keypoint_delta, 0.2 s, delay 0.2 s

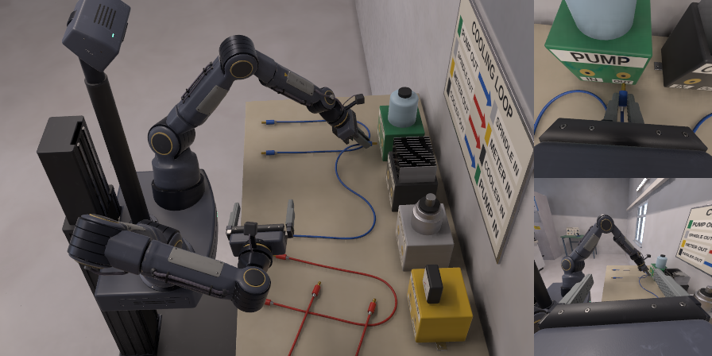R -71 1018 894, 10 7 99, 99 -13 -9, 110. L 225 1327 1420, 63 77 -1, -1 0 -100, 14. Base. Camera 1386, -5 72 69, 100 6 0

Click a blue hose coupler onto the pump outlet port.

R500500500499500500499500500 L505499501500500515500499487 B500500500
